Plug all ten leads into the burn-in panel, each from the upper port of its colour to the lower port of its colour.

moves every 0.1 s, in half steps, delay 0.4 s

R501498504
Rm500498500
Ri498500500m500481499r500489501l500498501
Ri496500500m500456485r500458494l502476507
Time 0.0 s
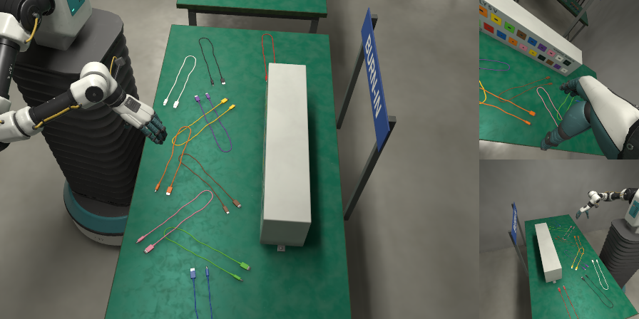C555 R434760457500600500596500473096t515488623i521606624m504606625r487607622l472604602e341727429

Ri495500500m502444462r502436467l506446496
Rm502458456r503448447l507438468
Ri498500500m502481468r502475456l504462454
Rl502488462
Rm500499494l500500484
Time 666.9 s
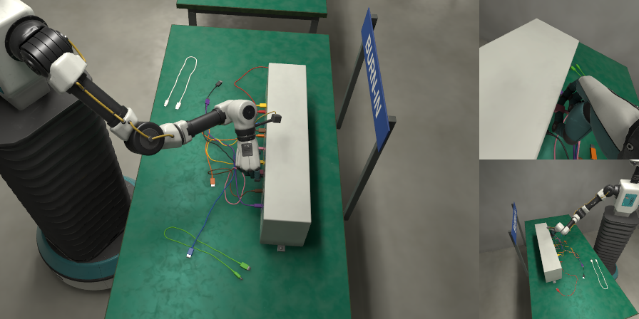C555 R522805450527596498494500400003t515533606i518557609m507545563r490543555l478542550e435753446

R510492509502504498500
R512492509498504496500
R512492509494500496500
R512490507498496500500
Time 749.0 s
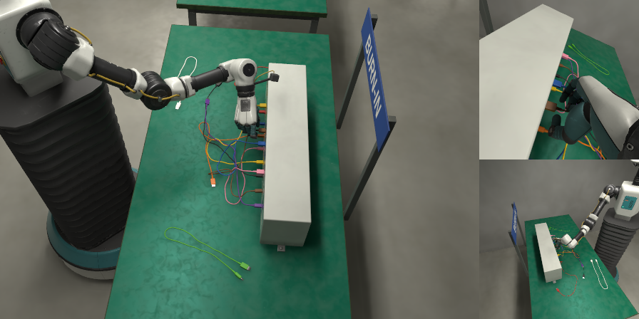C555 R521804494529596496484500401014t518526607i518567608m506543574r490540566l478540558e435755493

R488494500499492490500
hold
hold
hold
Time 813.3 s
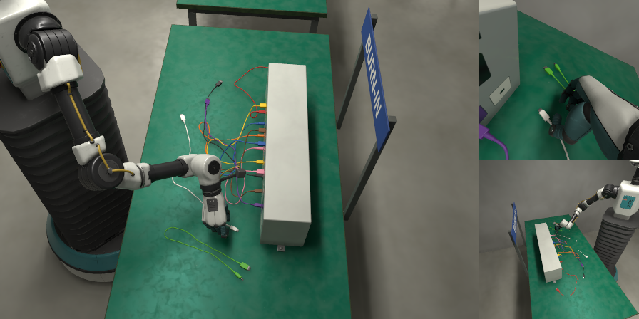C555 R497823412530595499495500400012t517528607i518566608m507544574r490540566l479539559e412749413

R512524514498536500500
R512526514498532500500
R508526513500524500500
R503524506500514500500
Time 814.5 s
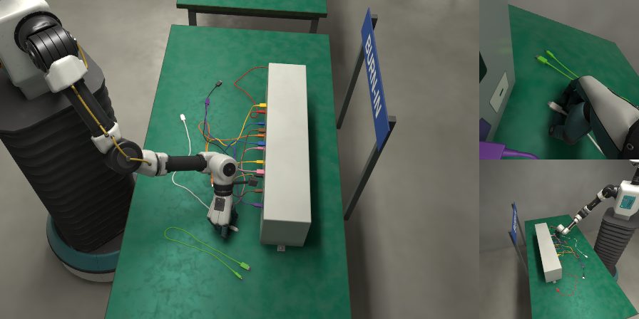C555 R501833414528595490465500406012t517528606i518566608m507544574r490540566l479539559e420761435

Ri500495500
R498504500t500503500i501495500
Ri501495500
Rt500499500i501495500
Rt499497500i500495500
Ri500495500
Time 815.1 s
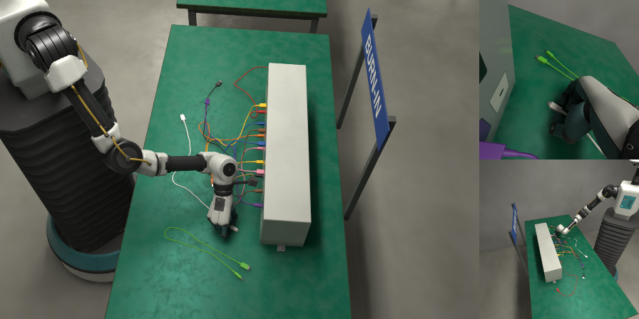C555 R501833414528595490465500406008t518530606i518563608m507544574r490540566l479539559e420761435

Ri500496500
Rt500499501i500500501
Rt500503500i500499499r500500499
Rt501506499i501496498m500500497r500500497l500500497
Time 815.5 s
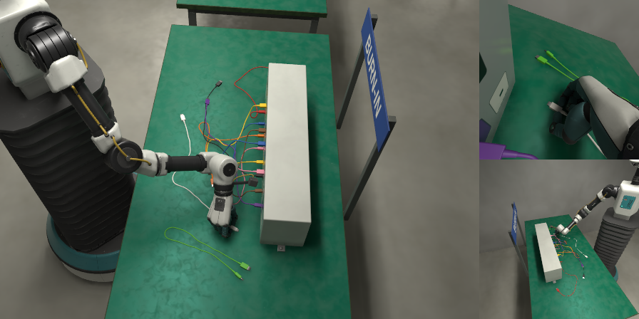C555 R501833414528595489465500406005t518530605i519557608m507544574r490540566l479539559e420761435

Rt500507498i501494497l501500497
Rm500500497r500500497
Ri501493496m500500497r500500497l501501498
Rm500500497l500500498
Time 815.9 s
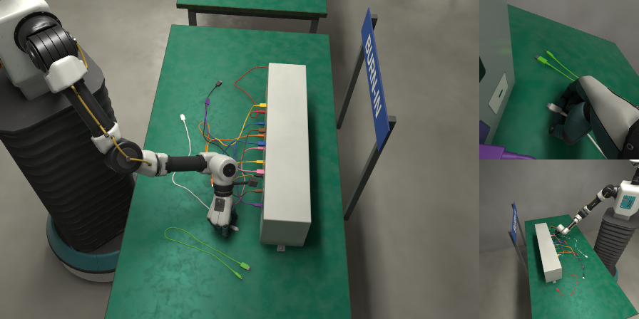C555 R501833413528595489465500406005t518529605i519555607m507544574r490540566l479539559e420761435

Rm500500497r500500497l500500498
Rm500500497r500500497l500500498
hold
Rt500505496i502490494m500500497r500501498l500501498
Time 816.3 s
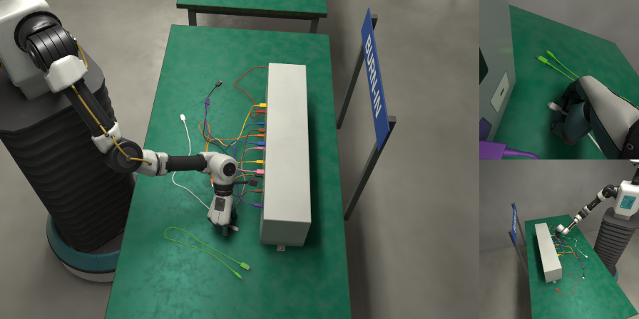C555 R501833414528595489465500406002t518533606i519556608m507544570r490540562l479540556e420761435

R496502501t500511493i503485490
R496500501t501514492i504483489m500501498l500501498
Ri504482488m500501498r499501499
R498498500l500501499
Rt501514491r499501499
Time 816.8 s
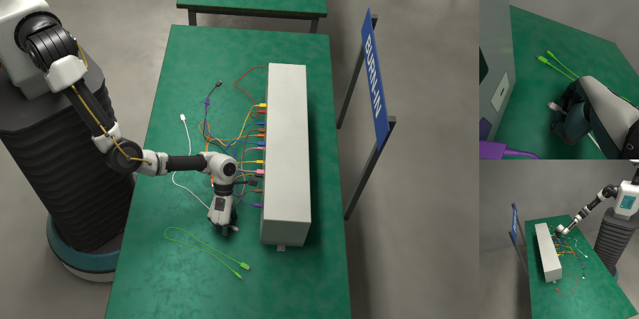C555 R501833414528595489465500406002t518533606i518557608m507544566r491540559l479540553e420761436

hold
hold
R496482501t501516490i504481487r500501499
R498466500500498500500i504481486
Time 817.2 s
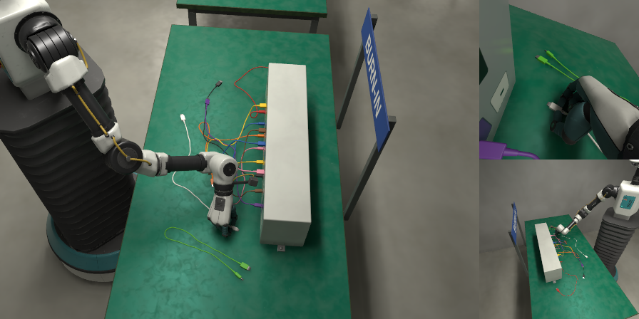C555 R501833414528596489465500406002t518533606i519556608m507545563r490542557l478542551e420761435

R506454499500490500500t501514490i504482487
R510454502500478500500t500510493i503486491m500501499r500501499l500500499
R517462503500468500500t500505496i502490494
R521472503500464502500
R519482503500468502500
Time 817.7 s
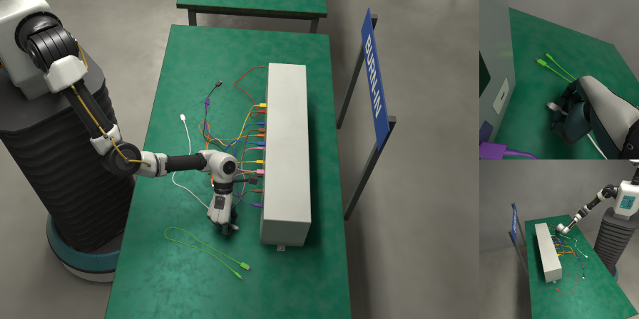C555 R501829414528596490466500406002t518533607i519556608m507545563r490543556l478542551e419760433

R515486504500476500500m500499500
R507492503500488500500
hold
hold
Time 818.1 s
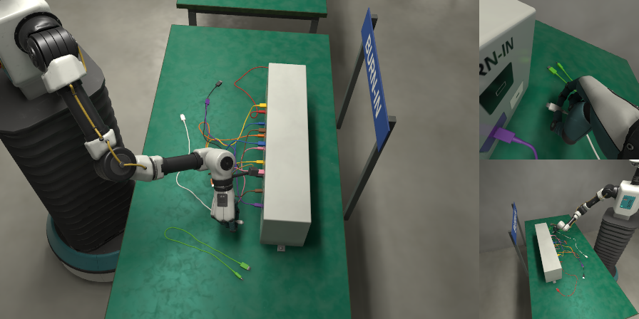C555 R504823414529596495484500401003t518534606i520556608m507546562r490543555l478542550e418755425

hold
R510498500499502494500
R524498500498502488500
R533500501500504486500
R533500501500506486500
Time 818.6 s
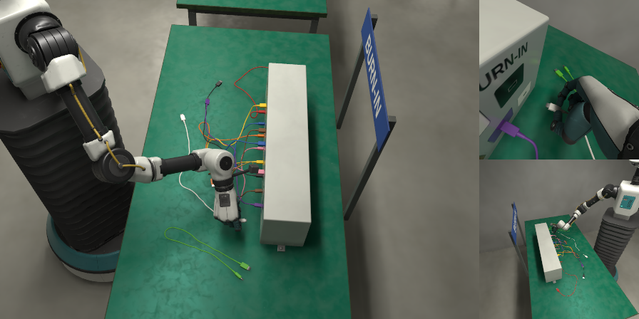C555 R506822415529596498495500400002t518534606i521556609m507545562r490543555l478542550e417754422

R530500499500506486500
R528498500498504486500
R520498499498502490500
R512498502499502494500
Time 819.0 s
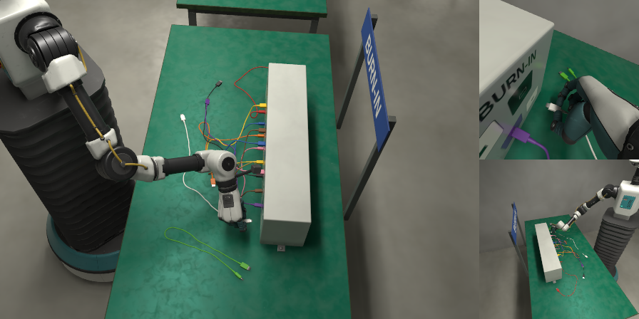C555 R511822414535593497493500400002t518534606i521556609m507545562r490543555l478542550e419755425

hold
hold
R498496500
hold
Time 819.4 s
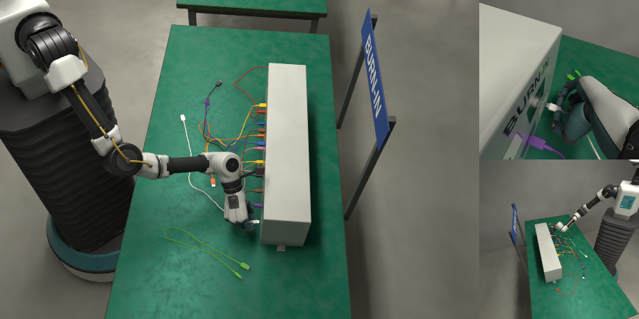C555 R517823414542590496490500401002t518534606i521556609m507545562r490543555l478542550e421757430

hold
R500494500
R500492500500502502500
R502492502
R503494504500502502500
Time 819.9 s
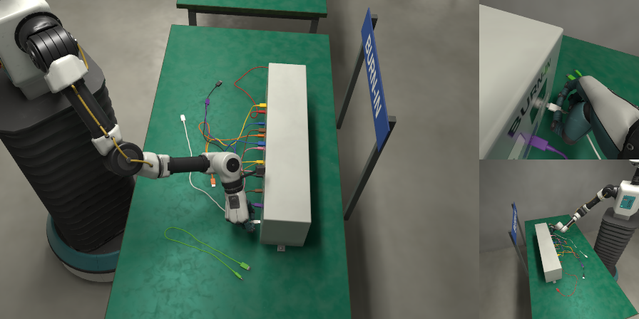C555 R517823414543590496489500401002t518534606i521556609m507545562r490543555l478542550e422757431

R502496502502502502500t502504496
R502496502504500501500t502505496i500489493
R502496502498500502500t502504497i500490494
R503496504492500503500t502506496i499488492m500500501
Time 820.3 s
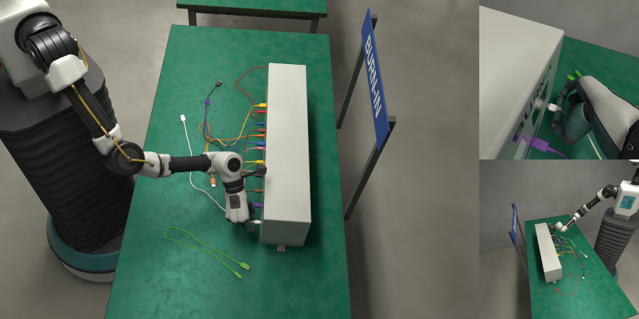C555 R518822414542591495488500401002t518534606i521556609m507545562r490543555l478542550e422757431

Rt502509495i497486490
R503496504500500500500t503511493i500484488
Rt502513492
R500496500502500500500t502515490i503482486
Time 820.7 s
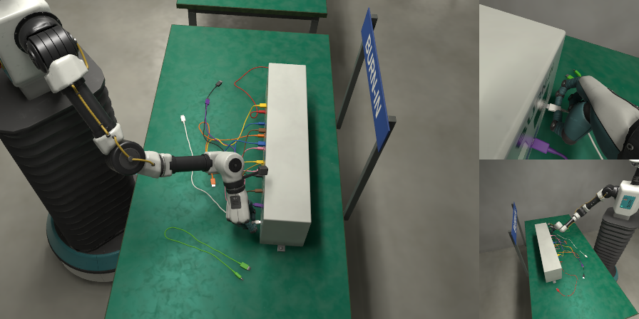C555 R518822414541591495488500401002t518534606i524556609m507545562r490543555l478542550e423757432

Rt503516489i505481486
hold
hold
R500496498500498500500
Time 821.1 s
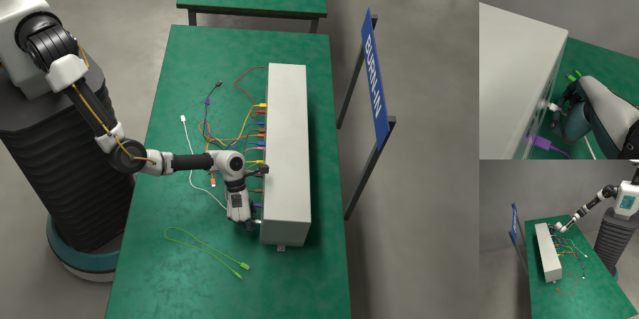C555 R518822414540591495488499401002t519533607i518556608m507545563r490543555l478542550e424757433

R500496498502494500500
R499496496506490499500
R501496496510488498500
R501496496510488500500
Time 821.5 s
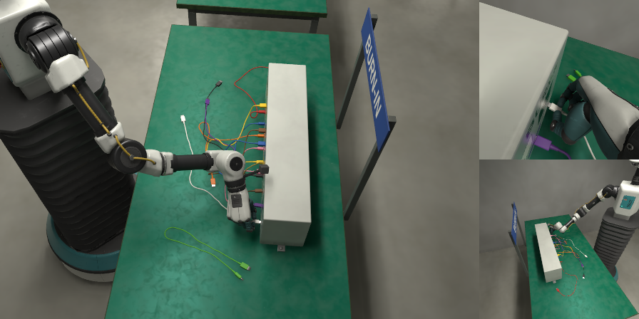C555 R518822414540591495488500401002t519533607i518556608m507545563r490543555l478542550e424757433

R501496496509488503500
R502496498501492504500
R502494500494498503500
hold
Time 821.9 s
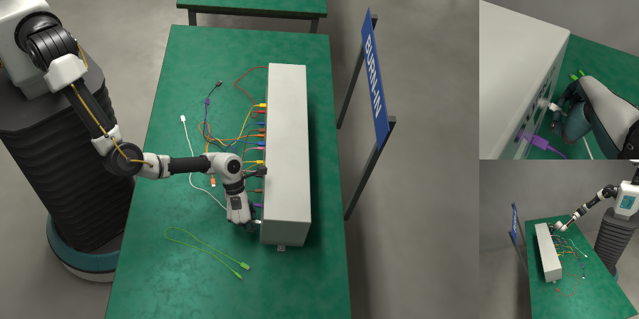C555 R518822414541591502495505400002t519533607i518556608m507545563r490543555l478542550e422756429

hold
hold
R500496500500500498500
R498498500499500496500
